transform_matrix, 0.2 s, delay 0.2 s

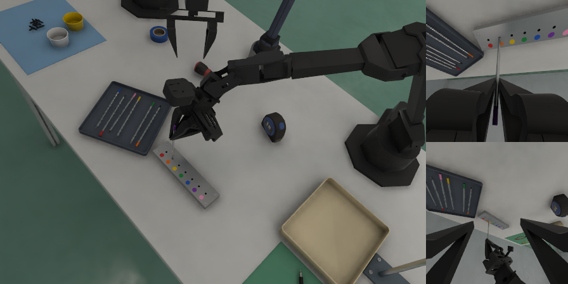R 307 -72 170, 41 40 -82, -70 71 -1, 66. L 495 45 123, 57 -26 -78, 39 92 -2, 3. Camera 785 295 713, -48 -25 -84, -63 77 14
right matrix: -0.576 -0.704 0.414 0.307 -0.578 0.710 0.403 -0.072 -0.578 -0.007 -0.816 0.170; gripper: 0.066
left matrix: -0.722 0.394 0.568 0.495 0.300 0.919 -0.257 0.045 -0.623 -0.015 -0.782 0.123; gripper: 0.003

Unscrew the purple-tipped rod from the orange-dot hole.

right matrix: -0.576 -0.705 0.414 0.307 -0.579 0.709 0.402 -0.072 -0.577 -0.008 -0.817 0.170
left matrix: -0.761 -0.161 0.628 0.495 -0.120 0.987 0.108 0.047 -0.638 0.007 -0.770 0.124; gripper: 0.000
